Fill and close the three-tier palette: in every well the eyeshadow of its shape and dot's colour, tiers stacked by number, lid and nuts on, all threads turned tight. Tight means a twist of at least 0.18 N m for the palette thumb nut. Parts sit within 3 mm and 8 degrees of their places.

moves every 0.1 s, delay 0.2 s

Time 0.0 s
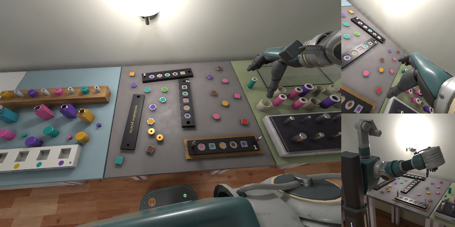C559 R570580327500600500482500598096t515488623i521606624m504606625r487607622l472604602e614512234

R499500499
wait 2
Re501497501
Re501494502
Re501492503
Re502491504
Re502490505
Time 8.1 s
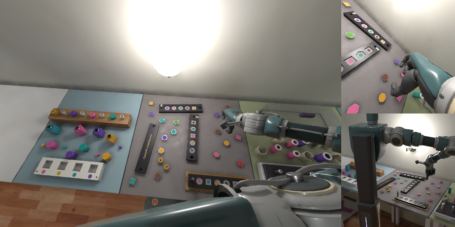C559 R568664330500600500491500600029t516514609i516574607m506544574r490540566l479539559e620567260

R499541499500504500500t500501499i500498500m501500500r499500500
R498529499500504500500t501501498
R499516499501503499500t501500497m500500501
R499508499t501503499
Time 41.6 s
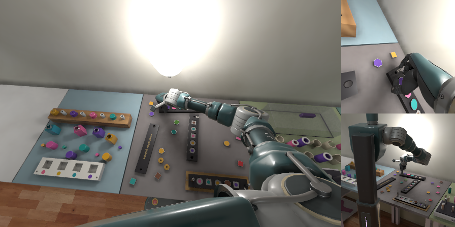C559 R482676365500600501444499583022t516521606i517572608m507543575r490540566l478539560e562605301

R474511488500495500500
R486512493500495500500e487501502
R496510497
R499505499
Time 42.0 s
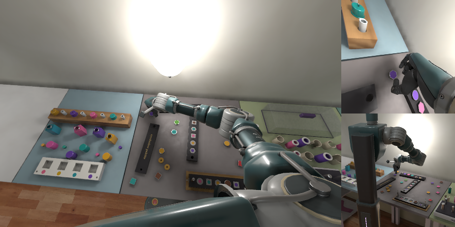C559 R471680360500600501438500578022t516521606i517572608m507543575r490540566l478539560e555608301

R499502498500499500500
hold
hold
hold
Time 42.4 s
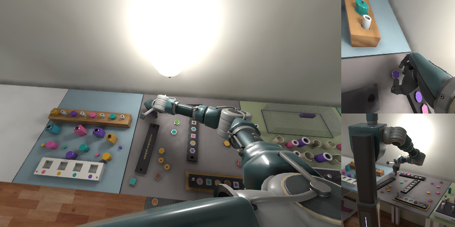C559 R470682360500600501436500577022t516521606i517572608m507543575r490540566l478539560e554608301

hold
R500502500500501500500
R500505500500502500500
R500510500
R499512500500501500500t500503500i500497500
R499511499t501508500i501492500
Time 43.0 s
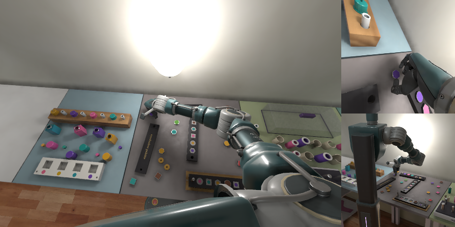C559 R470684361500600500438500578022t516521606i517572608m507543575r490540566l478539560e553608301

R499508498t501512500i501489500
Rt500501499i500499499m500500499
Rt500501499i500499498m500500497r500500498l501500498
Rt500503498i501496497r500500497
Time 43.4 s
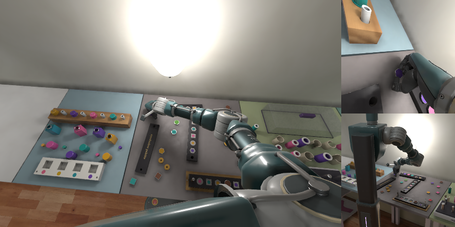C559 R470687361500600500438500578013t517527607i517567608m507543574r490540566l478539560e551610300

Rm500500497l501500497
Rt501506499i501494499m500500497r500500497l501500497
Rm500500497r500500497
R500498499m500500497l500500498
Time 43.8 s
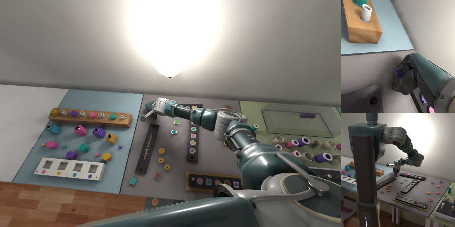C559 R470688361500600500438500578013t517527606i518566607m507544571r490540563l479539557e551610300

R500493499t501506498i501494498m500500497r500500497l500500498
R500486499m500500497l500500498
R505475494
R512469487500499500500t500506498m500500497r500501498l500501498
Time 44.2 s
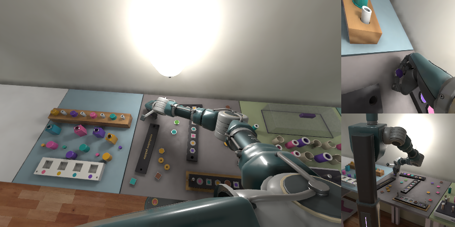C559 R471685361500600500438500578012t518527606i518566608m507544567r490540559l479539554e552609300

R523473477500498500500e539490496
R531484468500496500500e545492490
R536494462500495500500m500501499r499501498l500501499e547493484
R537498461500495500500
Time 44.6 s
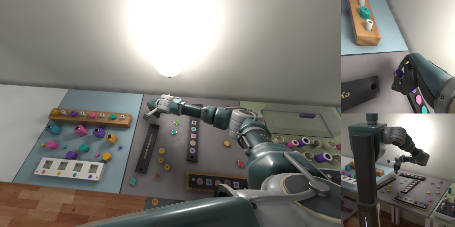C559 R477675354500600501437499577012t517527606i518566608m507544564r490541558l479540552e562607300

R537499461500495500500
R536500461499495499500m500501499r500502499l500501499
R536500462499495499500
R537500462500495500500
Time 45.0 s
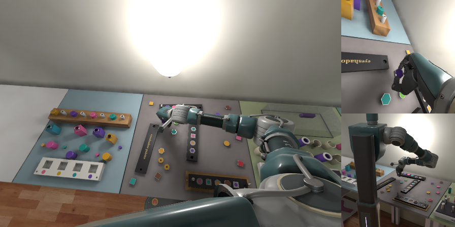C559 R494674337500600501431499572013t517527606i518566608m507545563r490542556l478541551e585603289

R538500461500495500500
R537500461500495500500
R536500462499495500500
R536500462499495500500
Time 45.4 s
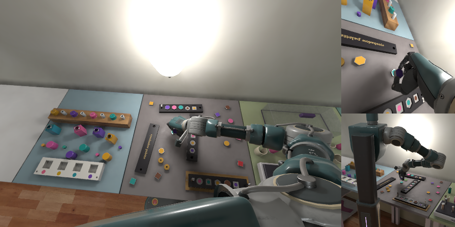C559 R510674322500600502426499567013t517527606i518566608m507545562r490543556l478542551e600596278

R536503463500495500500
R533506465500496500500e522476479
R524511474500497500500
R513514485
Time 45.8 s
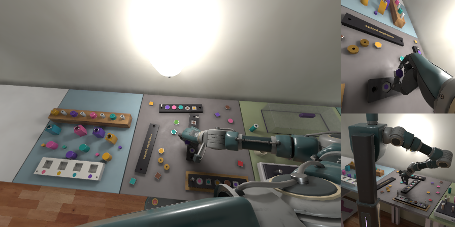C559 R523675309500600502422499562013t517527606i518566608m507545562r490543556l478542551e609589270

R505512493499499499500
R500507498
R499503500
hold
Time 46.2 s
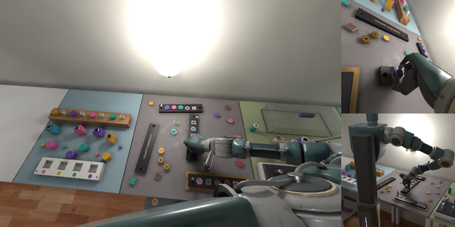C559 R528680304500600501420500560013t517527606i518566608m507545562r490543556l478542551e612586266

hold
hold
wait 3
R499492499
R499483498
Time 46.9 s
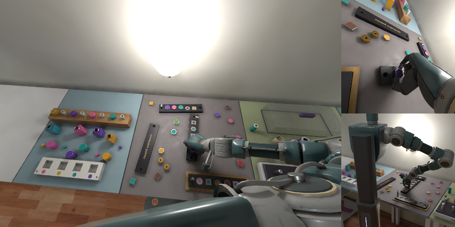C559 R528681304500600501420500560013t517527606i518566608m507545562r490543556l478542551e612587267

R501469494
R503462486
R506466470
R509477455
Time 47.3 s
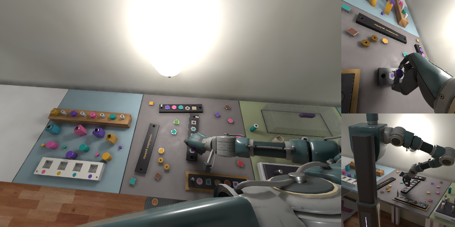C559 R529670301500600501420500560013t517527606i518566608m507545562r490543556l478542551e615579265

R511488446
R512496443
R512500443
R512500443
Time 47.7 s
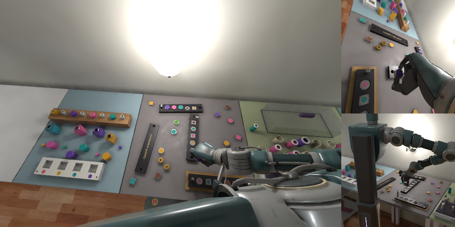C559 R533664282500600501420500561013t517527606i518566608m507545562r490543556l478542551e620570257

R512502444
R511507446
R509521454
R506533465
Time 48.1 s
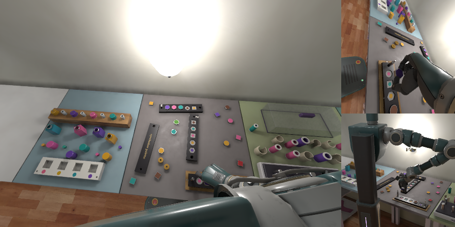C559 R539665259500600501420500561013t517527606i518566608m507545562r490543556l478542551e622566252

R503536481
R500531493e495522497
R499520500
R499510501500500500500
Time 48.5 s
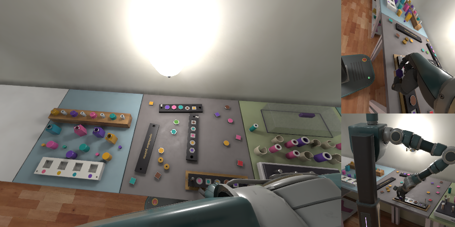C559 R541678250500600501420499561013t517527606i518566608m507545562r490543556l478542551e620576249

hold
hold
hold
hold
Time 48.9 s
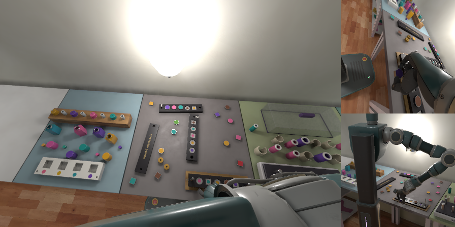C559 R541681250500600501420499561013t517527606i518566608m507545562r490543556l478542551e620578249

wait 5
R498501501
hold
hold
hold
R499492500
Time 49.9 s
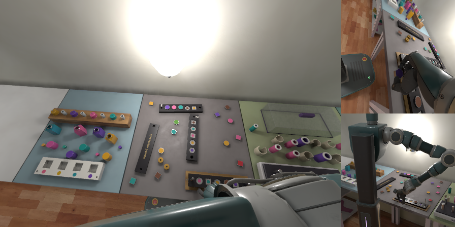C559 R541681250500600501420499561013t517527606i518566608m507545562r490543556l478542551e620578249

R499482501
R498469506
R496461513
R492465529
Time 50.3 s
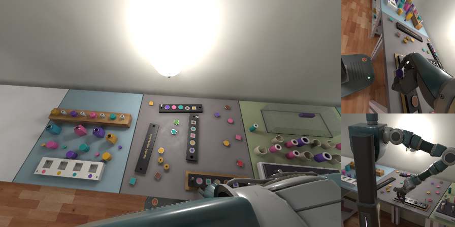C559 R540675251500600501420499561013t517527606i518566608m507545562r490543556l478542551e621573250

R489476544
R487488554
R486496557
R485500557
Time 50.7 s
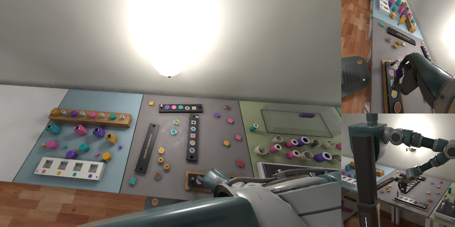C559 R537664266500600501420500560013t517527606i518566608m507545562r490543556l478542551e622566254

R486500556
R486502556
R486507554
R488521545
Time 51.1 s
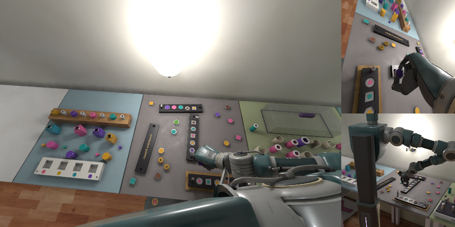C559 R532664289500600501420500560013t517527606i518566608m507545562r490543556l478542551e619572259

R491533534e485527519
R495536518
R498531506
R499520497
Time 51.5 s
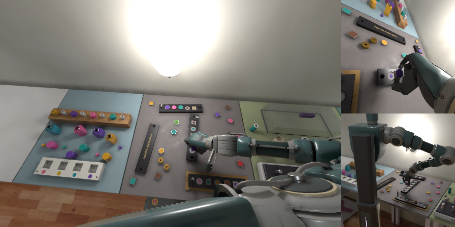C559 R528673304500600501420500560013t517527606i518566608m507545562r490543556l478542551e615581265

R500510498501500500500
hold
hold
R499500499
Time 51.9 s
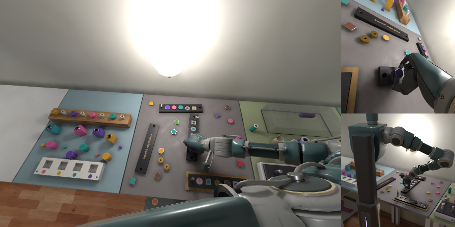C559 R528681304500600501420499560013t517527606i518566608m507545562r490543556l478542551e612587266

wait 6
R499499498
hold
hold
hold
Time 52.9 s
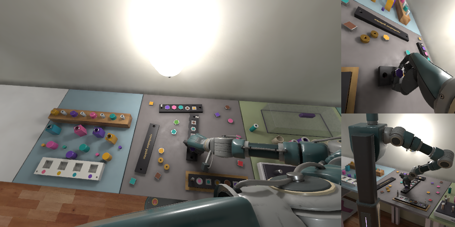C559 R528681304500600501420499560013t517527606i518566608m507545562r490543556l478542551e612587266

R500501498500501500500
R500503497500502500500
R500505497
R499506498t500505498i500495498
R499505499t500502499i500498499
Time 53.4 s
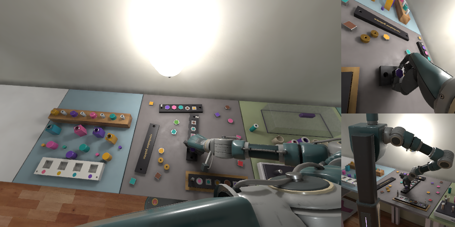C559 R528682303500600501421499562013t517527606i518566608m507545562r490543556l478542551e612588265

R499504499t500499500i500501500
Rt500498500
Rt500497500i500502500
Rt500497500i500502500
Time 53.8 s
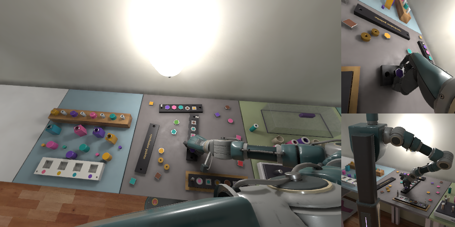C559 R528684303500600501421499562014t517527606i517567608m507545562r490543556l478542551e611589265

Rt499495500i499505500m500499502r500499501l500499501
Rt499497500m500499505r500499502
Rm500499506r500498506l500499504
Rm500500506r500499504l501497505
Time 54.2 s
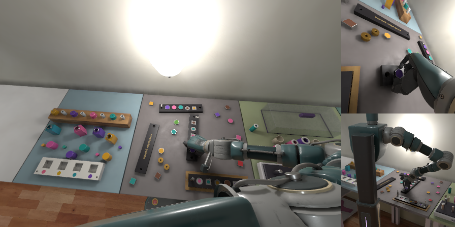C559 R528684303500600501421499562021t517522606i517572608m507544564r490542557l478541551e611589265

Rm500500506r500497504l501499506
Rm500500505r500499505l501500503
Rl500501503
Rm500500502l500500502
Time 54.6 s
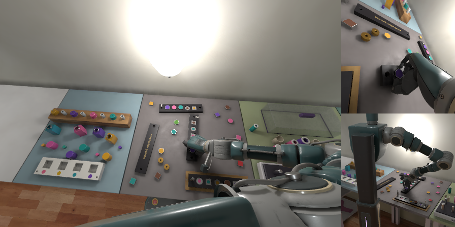C559 R528684303500600501421499562022t516521606i516573608m507544571r490540562l478539557e611589265

Rr500500502
R499498499r500500501
R499493499
R497486502500499500500
R487483514500497500500
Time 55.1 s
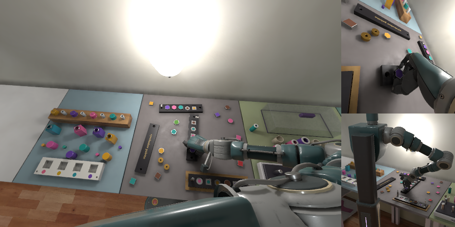C559 R528683303500600501421499562022t516521606i516573608m507544574r490540566l478539559e611589265

R475483527500495500500
R466490536500494500500
R462496540500493500500
R461501541500493500500
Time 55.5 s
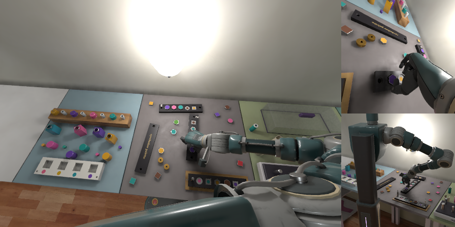C559 R522677311500600501418499558022t516521606i516573608m507544574r490540566l478539559e607589274

R464503538500493500500
R473509528501494500500
R483513517501495500500
R492512507500496500500
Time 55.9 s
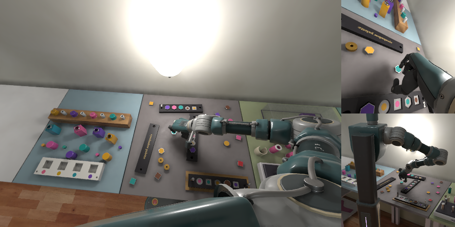C559 R507678327500600500413500549022t516521606i516573608m507544574r490540566l478539559e595593288

R497507502
hold
hold
hold
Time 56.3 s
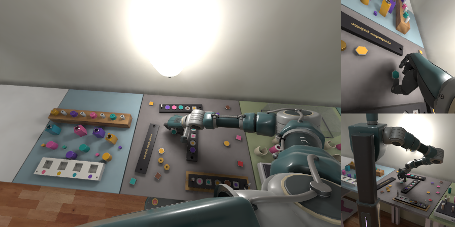C559 R504682330500600500411500545022t516521606i516573608m507544574r490540566l478539559e592594291

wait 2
R499502499
R498505499500501500500
R498509499500502500500
R499512499t501503500i501497500
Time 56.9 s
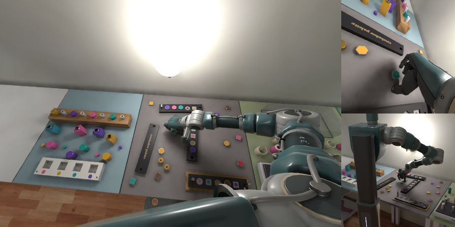C559 R504683330500600501411499546022t516521606i516573608m507544574r490540566l478539559e591594291

R500511499501501499500t501508500i501491500
R500508499i501495500
Rt500502499i500498498m500500499r500501499
R499501499t500503499i500497498m500500497r500500497l501500497
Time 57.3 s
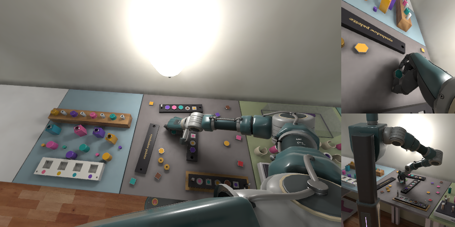C559 R504687330500600501412500547015t517526606i517568608m507544574r490540566l478539559e590597290

Rt500504498i500495497
Ri501496499m500500497r500500497
Rt501505499i501495499m500500497r500500497l501501498
Ri501494499m500500497r500500497l501501498
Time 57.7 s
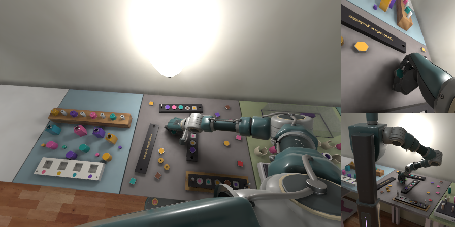C559 R504688330500600501412500547013t517528606i517567607m507544571r490540563l479539557e589598290

R499498499t501505499m500500497r500500497l500500498
R499493499t501506498m500500497r500500497l500500498
R501485499500501500500
R508474500500503500500m500500497r500501498l500501498
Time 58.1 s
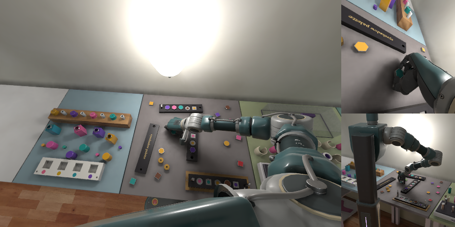C559 R504687330500600501412500547013t518528606i518566608m507544568r490540560l479540554e590597290

R518468501500505500500e522477496
R533474504500506500500e527472492
R546485506500506500500t500506498m500501498r499501499l500501499e528472487
R552496507500506500500
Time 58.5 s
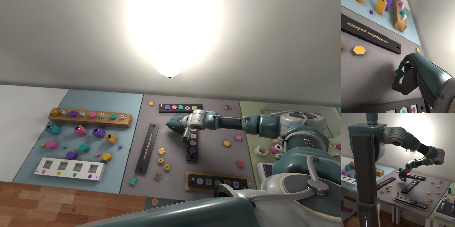C559 R509677331500600501414499552013t518528606i518567608m507544565r490541558l479541552e598589288

R549503506500506500500
R536511503499505500500r500501499l500500499
R521514502500505500500
R508512500
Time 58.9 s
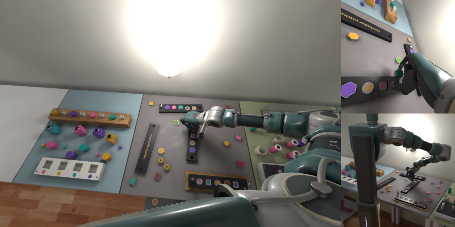C559 R527675334500600501419499558013t518528606i518567608m507545563r490541557l478542552e605583283

R501507499500502500500
R499503499
hold
hold
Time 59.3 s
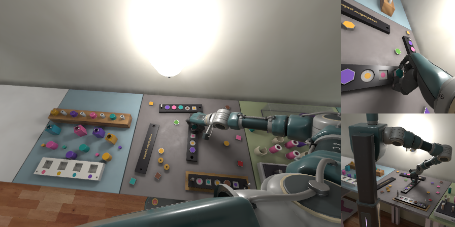C559 R533680335499600501422499562013t517528606i518567608m507545563r490542556l478542551e606584282

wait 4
R498501498500498500500
R497503499500496500500
R497504499
R497505499501498500500t500505498i501495498r500501500
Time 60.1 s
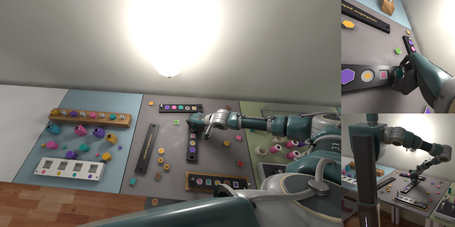C559 R533681334499600501421499561013t517528606i518567608m507545563r490542556l478542551e605583283

R499505498t500502499i500498499
R499504498t500499500i500501500r500499500
Rt500498500r500499500
Rt500498500i500502500
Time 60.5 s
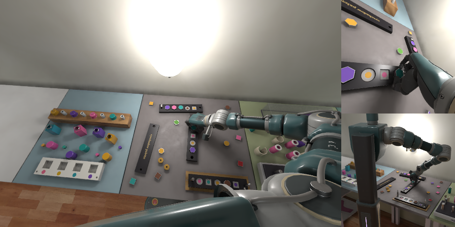C559 R532683335499600501419499559013t517527606i517567608m507545563r490543556l478542551e604584283

Rt500497501i500502500
Rt499495500i499505500m500499502r500500501l500499501
Rt499496500i499504500m500499505r500498503
Rm500498507r500499506l500499504
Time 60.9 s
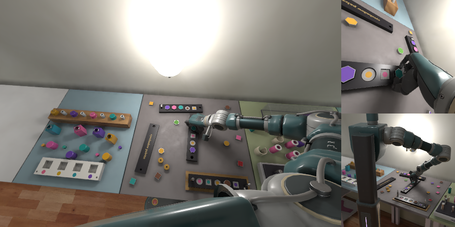C559 R532683335499600501419499559017t517525607i517569608m507545563r490542556l478542551e604584283

Rm500499507
Rm500500506r500500503l501499506
Rr500500502l501500503
Rm500500503r500500502l500500503
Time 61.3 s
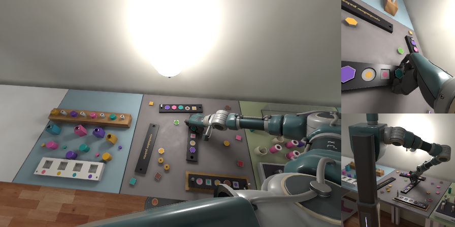C559 R532683335499600501419499559021t516521607i516573608m507543571r490541562l478540554e604584283

Rr500500502l500500502
Rr500500502
R499498499r500500502
R500491498502500502500
R504484496504500504500l501499501
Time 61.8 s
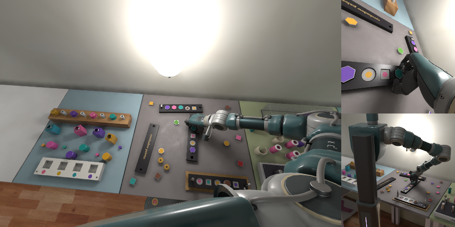C559 R532683335499600501419499559022t516521607i516573608m507543574r490540564l478540559e604584283

R519479488509499509500
R534478480513498512500
R546485474510497510500
R549493472505496505500
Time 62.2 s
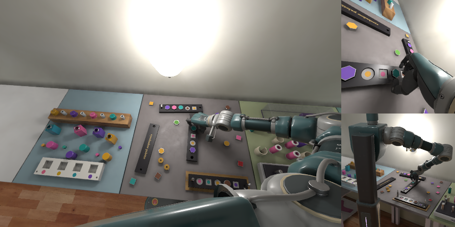C559 R535678333493599507419490558022t516521607i516573608m507543574r490540566l479539560e609581278

R549499474499496499500
R548503474494496494500
R548506475492496491500
R546509476491497490500e505487492
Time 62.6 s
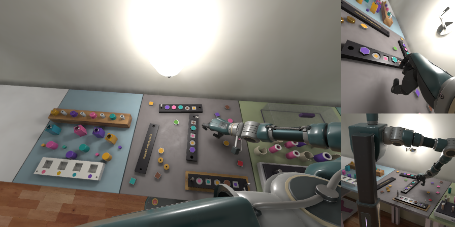C559 R556674323485598514417480552022t516521607i516573608m507543574r490540566l479539560e617565270

R535514481492497492500e502496496
R522517488494497493500e498504504
R508514494e496508508
R501509497498499498500e498505503
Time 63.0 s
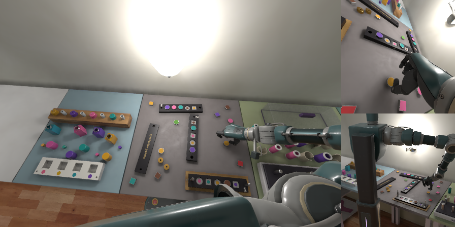C559 R574679314497600503413495550022t516521607i516573608m507543574r490540566l479539560e618562269

Re499504501
R499500499
hold
hold
